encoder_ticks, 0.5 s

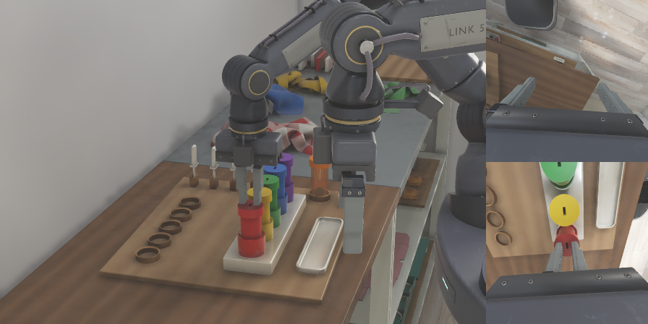R joints -16 43 8 83 -27 65 -43, 513 -61 151, 0 0 -100, -98 20 0, 16. L joints 10 -1 -3 91 -20 85 -12, 361 381 325, 0 0 -100, 0 100 0, 110. Torso joints 586. Base. Camera 415 1267 758, 8 -92 -37, -100 -7 -2
1868,2541,2137,2992,1745,2782,1563,16,2161,2037,2016,3088,1825,3018,1912,110,586,0,0,2048

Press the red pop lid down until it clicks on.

1875,2565,2131,3001,1737,2750,1567,16,2161,2041,2016,3084,1825,3019,1913,110,585,0,0,2048
